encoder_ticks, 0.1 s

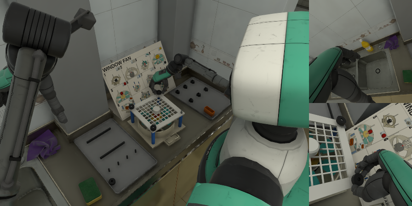R joints 19 43 3 65 67 -65 -52, 499 -487 908, 0 -1 -100, 90 44 0, 23, tips 16 27 124, 24 66 125, 6 66 125, -10 40 66, -21 39 60. L joints 95 44 -46 110 73 -115 53, 423 172 1387, 0 0 -100, -100 0 0, 96, tips 15 12 123, 21 -106 124, 4 -106 125, -13 -107 122, -28 -104 102. Torso joints 393. Base. Camera 59 356 1719, 35 -64 -69, -87 -49 1
2260,2533,2085,2783,2807,1307,1460,23,16,27,124,24,66,125,6,66,125,-10,40,66,-21,39,60,3127,2554,1525,3300,2884,739,2651,96,15,12,123,21,-106,124,4,-106,125,-13,-107,122,-28,-104,102,393,0,0,2048

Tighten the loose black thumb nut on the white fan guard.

2302,2535,2070,2727,2849,1265,1353,22,15,28,124,24,63,125,6,65,125,-10,40,67,-21,39,60,3127,2554,1526,3302,2885,738,2652,96,15,12,123,21,-106,124,4,-106,125,-13,-107,122,-28,-104,102,393,0,0,2048
